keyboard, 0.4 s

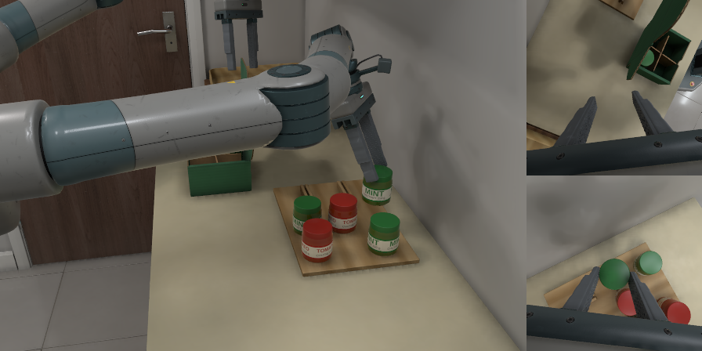R 216 496 949, 36 92 -18, -45 0 -89, 54. L -64 400 1382, 4 97 -24, -72 -14 -68, 66. Base. Camera 1455, -1 47 88, 100 2 0

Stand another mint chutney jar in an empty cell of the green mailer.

R> a91 r24 w16 x10
